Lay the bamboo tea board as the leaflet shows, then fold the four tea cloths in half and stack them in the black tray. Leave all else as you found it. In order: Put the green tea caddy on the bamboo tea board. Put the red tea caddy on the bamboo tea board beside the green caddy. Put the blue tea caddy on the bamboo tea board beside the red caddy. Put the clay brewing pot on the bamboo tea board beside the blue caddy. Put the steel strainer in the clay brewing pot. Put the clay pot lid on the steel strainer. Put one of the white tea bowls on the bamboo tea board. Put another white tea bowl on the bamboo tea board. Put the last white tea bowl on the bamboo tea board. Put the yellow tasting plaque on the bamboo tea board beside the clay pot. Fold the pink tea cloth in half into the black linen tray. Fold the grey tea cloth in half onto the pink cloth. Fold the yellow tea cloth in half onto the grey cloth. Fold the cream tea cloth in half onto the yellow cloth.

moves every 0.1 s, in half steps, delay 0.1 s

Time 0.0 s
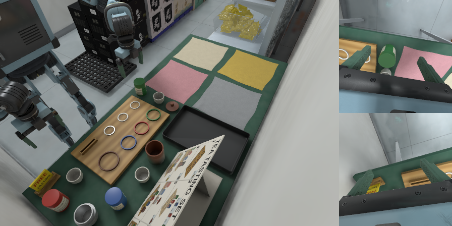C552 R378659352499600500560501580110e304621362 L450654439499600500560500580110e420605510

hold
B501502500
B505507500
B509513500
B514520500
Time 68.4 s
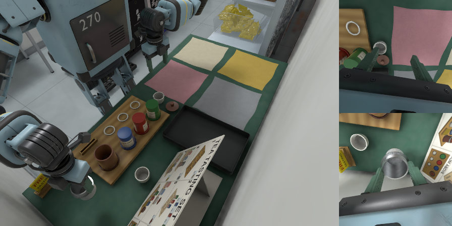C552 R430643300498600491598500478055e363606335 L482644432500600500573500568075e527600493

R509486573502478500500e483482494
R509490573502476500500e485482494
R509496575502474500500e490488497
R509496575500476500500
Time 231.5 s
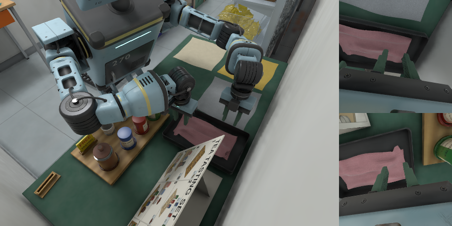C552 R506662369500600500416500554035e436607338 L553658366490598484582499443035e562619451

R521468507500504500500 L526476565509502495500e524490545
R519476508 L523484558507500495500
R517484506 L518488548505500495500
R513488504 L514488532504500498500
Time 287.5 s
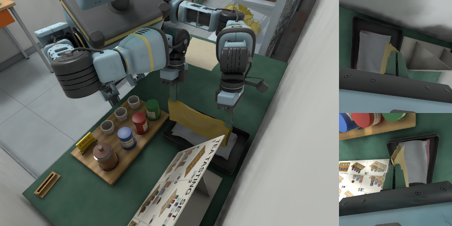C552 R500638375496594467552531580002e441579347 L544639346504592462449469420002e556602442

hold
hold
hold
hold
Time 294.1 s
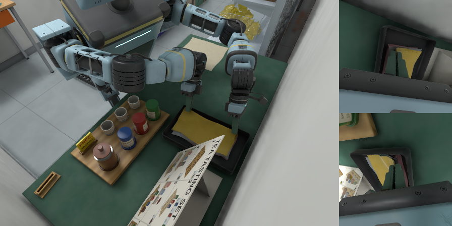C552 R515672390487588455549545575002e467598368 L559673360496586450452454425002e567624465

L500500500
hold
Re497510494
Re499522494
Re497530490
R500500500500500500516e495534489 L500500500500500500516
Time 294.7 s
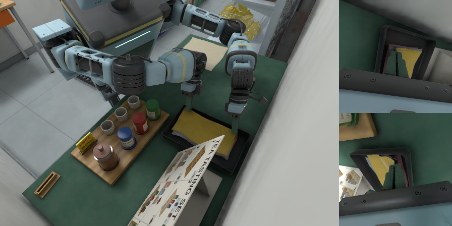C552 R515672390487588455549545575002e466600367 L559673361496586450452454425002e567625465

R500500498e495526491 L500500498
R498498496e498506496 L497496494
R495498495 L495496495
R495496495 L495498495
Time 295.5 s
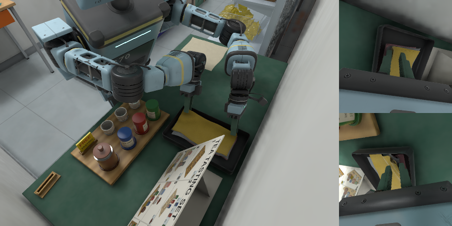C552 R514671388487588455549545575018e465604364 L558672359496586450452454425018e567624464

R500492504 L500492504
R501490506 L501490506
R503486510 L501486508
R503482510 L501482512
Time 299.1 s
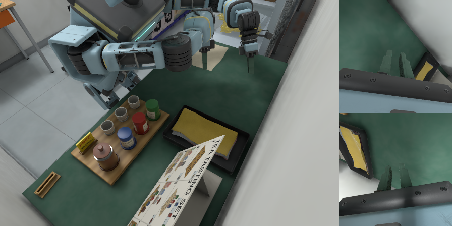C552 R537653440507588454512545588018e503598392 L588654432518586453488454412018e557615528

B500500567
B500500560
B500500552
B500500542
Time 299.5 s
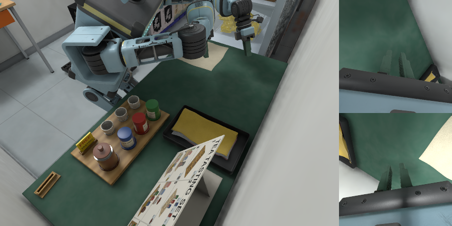C552 R540653461516588456495545589018e517598408 L591654463526586457505454411018e542615552

B500500530
B500500518
hold
hold
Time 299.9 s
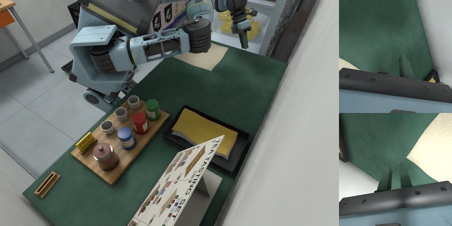C552 R540653470520588457488545588018e522598417 L591654476530586459512454412018e533615563

hold
hold
hold
R498500502502498502500 L497500506502498502500
R497500504502494502500 L492502515502494502500
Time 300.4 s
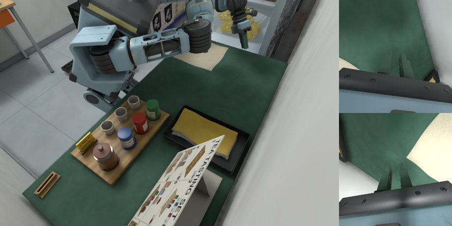C552 R540653470520588458488545588018e522598417 L591654476530586460512455412018e533615563

R495500509504488503500e499488494 L485502528504488503500
R492502515509484505504e498472496 L479504541509484505504
R488502518511480507500e499466492 L472502554511480507500
R486500520513476506500e499474490 L466504563513476508504
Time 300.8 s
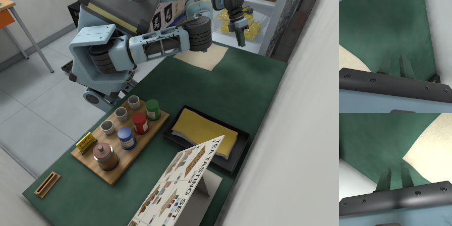C552 R539653472521591464478540589022e522595416 L588654483531589467522459411022e532614566

R485500522513472508500e502488484 L462506569515472508500
R485500524515472510505e502496486 L462502569515472508500
R483504524515472510500e506506483 L461508571515472510500
R485500524515472508500 L462504569515472510505
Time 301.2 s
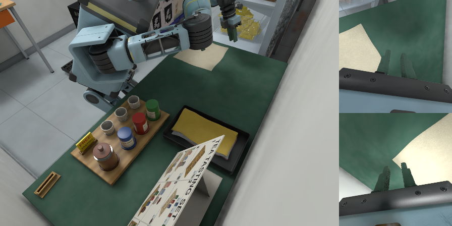C552 R536653477521595478458529586027e522592413 L580655497530594483542470414025e527612574

R483500524515472508500 L461504571515472510500
R483500524515472508504 L460502569515472508500
R483500524515472510500 L460504569515472508500
R483500524515472510503 L460504569515472510505
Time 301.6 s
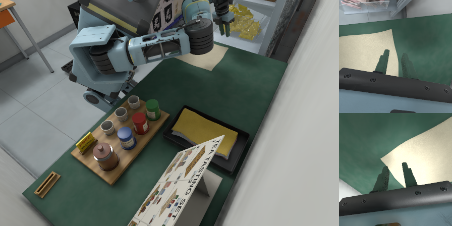C552 R532653482518598493439517578031e523594410 L571656513526597499561483422030e522610581

R485500522513474508500 L460504569513474510500
R485500522513474508500 L462504565513474508500
R484502520511478507500 L467502557513478506500
R488500516509482505500 L473502544511482507500
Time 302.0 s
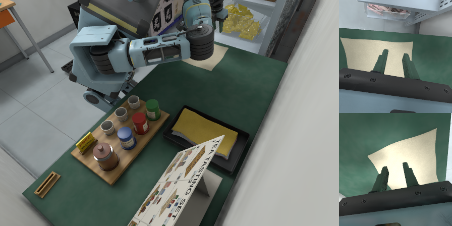C552 R529653487512599506424505565034e524598407 L563657527519597514576494435035e516610587

R491500509507488505500 L482502531507488505500e487490512
R495500505504492503500 L488502520504492503500
R498500502 L495498511
R500500502
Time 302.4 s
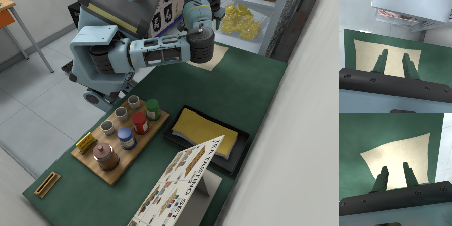C552 R527653489508599511419500559034e524601406 L559657533514597520581500441035e513608590

L500500500
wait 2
R500508498 L498508500500498500500
R500518498500498500500 L496516499
R500532496 L494528499500498500500
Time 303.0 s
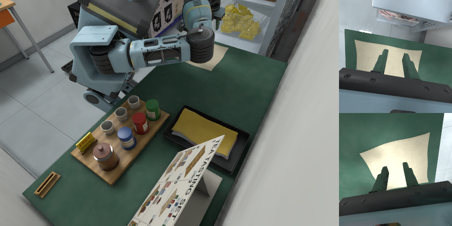C552 R527654489508599511419500559034e524601406 L559657534514597520581500442035e513608590

R499544494500496500500 L492538499500498500500
R499556494502496500500e501526492 L488550500500496500500
R499562494502496500500 L488556498500494500500
R499560494500496500500 L490554497
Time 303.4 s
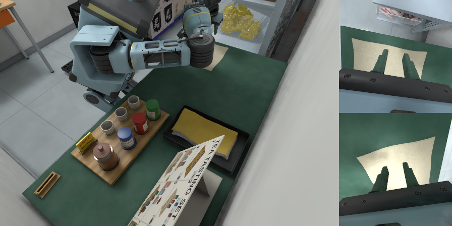C552 R527663488508599512418500557034e524606405 L557665533514597520582500443035e512611590

R499556494500496500500 L492548497500498500500
R500546496 L494540501500498500500
R498538498500498500500 L496532500
R500526500 L498522500
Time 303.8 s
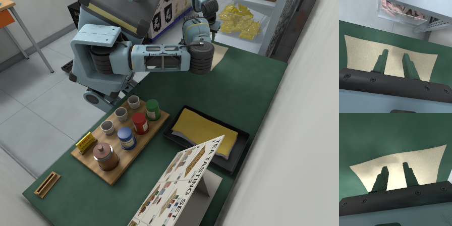C552 R527675487508599512416500555034e524612404 L555676533513597521584500446035e512615590

R500518500 L500516500
R500512500 L502510500
R500508500 L500506500
L500504500
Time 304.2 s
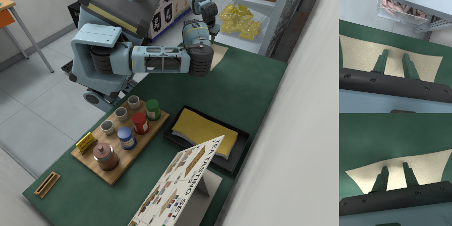C552 R527679487508599512416500554034e524615404 L555680533513597520584500446035e512617590

hold
hold
hold
R500502500
R500504500 L500504500
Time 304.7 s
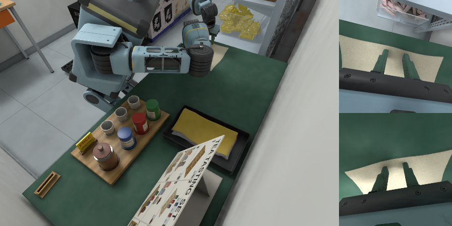C552 R527680487508599512416500554034e524615404 L555680533513597520584500446035e512617590

R500506500 L500506502
R500508502 L500508502
R500508502 L500508502
R500508502 L500508502
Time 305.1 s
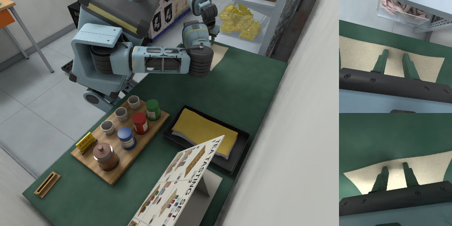C552 R527681487508599512416500554034e523616404 L555681533513597521584500446035e512617590

R500508502 L502508502
L502510502
hold
L502508502
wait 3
L502506502
hold
L502508502
R500506502
hold
R500508502500500500497 L502508502500500500497
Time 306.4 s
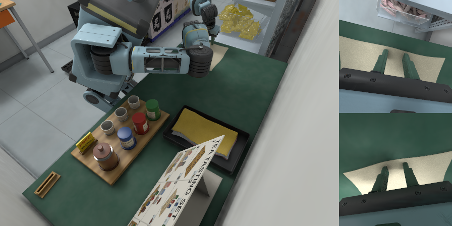C552 R527681487508599512416500554034e523616405 L555681533513597521584500446035e512618590

hold
hold
hold
R502506500500500502495 L500506502500500500494
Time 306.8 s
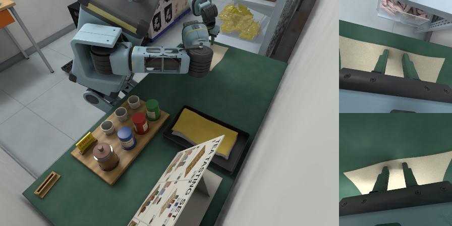C552 R527681487508599512416500554032e523616405 L555681533513597521584500446033e512618590

hold
R502508500 L502508502
hold
R502508500500500500496 L502508502500500500496
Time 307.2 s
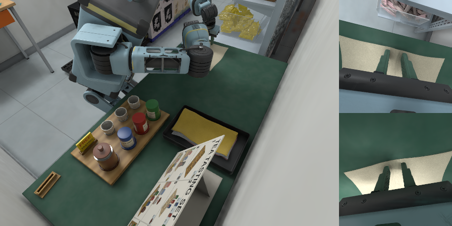C552 R527681487507599512416500554027e523616405 L555681533513597521584500446027e512618590

hold
hold
hold
R500508500500502500495 L500508502500500500495
hold
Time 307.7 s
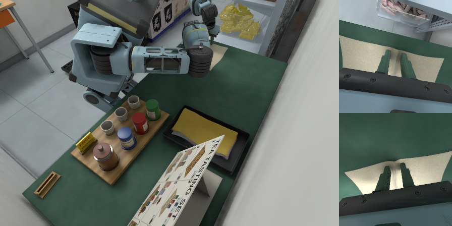C552 R527681487508599512416500554020e523616405 L555681533513597521584500446020e512618590

hold
hold
R500506500500500500495 L502508500500500500495
R500508500
hold
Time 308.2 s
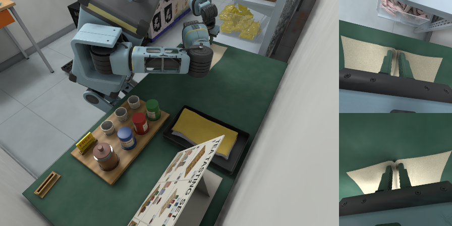C552 R527681487508599512416500554015e523616405 L555681533513597521584500446016e512618590

hold
R502508500500500502496 L502508500500500500495
hold
hold
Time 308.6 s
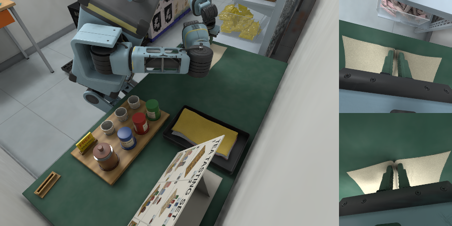C552 R527681487508599512416500554012e523616405 L555681533513597521584500446012e512618590

L500508502
R500508500500500500496 L500508502498500500497
hold
hold
hold
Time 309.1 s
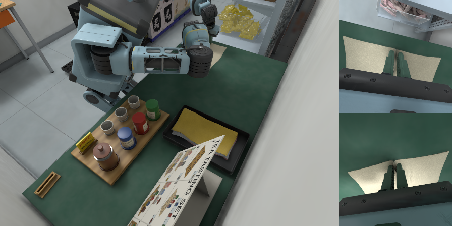C552 R527681487508599512416500554007e523616404 L555681533513597520584500446009e512618590

R500506500500500500497 L502508500500500500497
R500508500
R502508500500500500504 L500508500500500500504
hold
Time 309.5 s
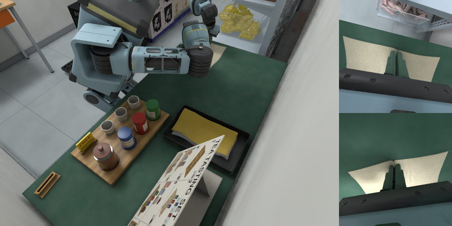C552 R527681487508599512416500554002e523616404 L555681533513597520584500446003e512618590

R502508500500500502495 L500508502500500500495
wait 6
R502506500
hold
hold
R502504502 L498506498
R505500505 L498502496
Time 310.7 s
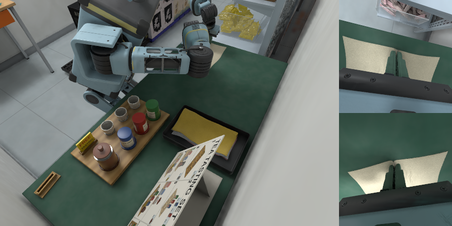C552 R527681487507599512416499554002e523617404 L555681533513597520584499446002e511618590

R505494505 L497496494
R502486504 L498488496
R500478500 L498478498
R500474500 L500474500
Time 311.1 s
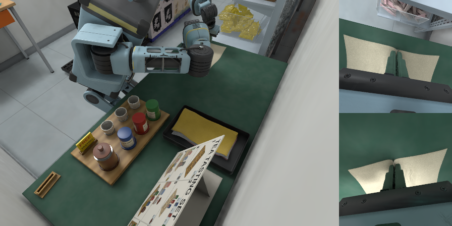C552 R527680488507599512416499554002e523616405 L555680533513597520584500446002e512618590

R500470500 L500470500
R500468500 L500466500
R500464498 L502462498
R500462498498502500500 L503462496500502500500
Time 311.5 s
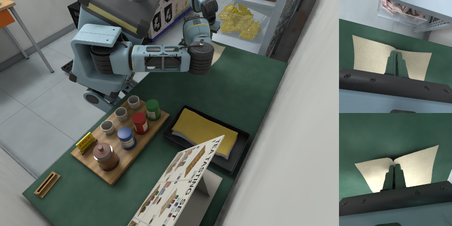C552 R527673488507599513416499554002e524613405 L555674533513597520584500446002e512615590

R500460496 L505462493500504500500
R500460496500504500500 L505460491500504500500
R499458494500506500500 L507458489500504502500
R501456492500506500500e501470492 L508456487500506500500
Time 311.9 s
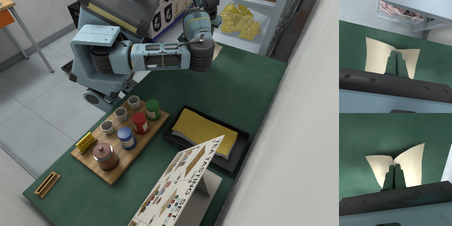C552 R527665487508599512417500556002e524608404 L556665531514597520583500444002e513613589

R501454492500508500500e499468492 L510454485500508500500e516480486
R499454492500508500500e499470492 L512454482500508500500e516476486
R499454490500508500500 L514452480500508500500
R500458488500508500500 L513458478500510500500
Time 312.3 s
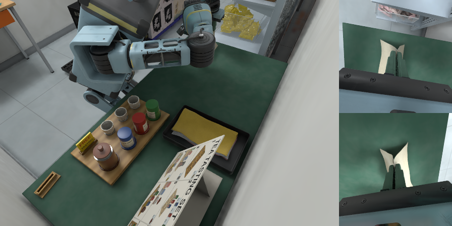C552 R527655486509599512420500560002e524602403 L558655528515597519580500440002e516609587

R502458484498510498500 L517460472500510498500
R503466479498512498500 L520466467500512498500
R505474475498514498500 L523474461498514498500
R506478471498516496500 L526478452496516497500
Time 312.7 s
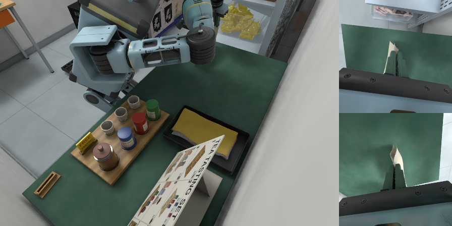C552 R527646482510599510425501566002e524597400 L561647522517597518575499434002e521606582

R508484469495516495500 L529484444495516495500
R510488465493518495500 L531488440495518495500
R509492463493518495500 L534492437493518495500
R511494460493520495500 L536492435493518493500
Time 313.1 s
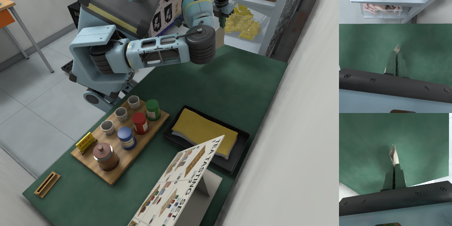C552 R529642475514599505433506574002e523594396 L567643511521597512566495425002e527605574

R513494460493520495500 L534494433493520495500
R513492460493520495500 L532494432493520495500e523494459
R513492460493520495500 L532494432493520495500
R513494462494518497500 L532494434493520495500
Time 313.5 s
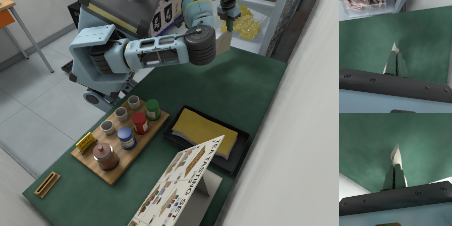C552 R532641467519598498445512583002e522591391 L575642496526597504555489417002e533604565

R515494462494518497500 L532494432491520495500
R515494462494520497500 L532494432491520495500
R515492462491520495500e494484483 L530494430493518495500
R516492464491520495500e494484487 L530494430494518497500
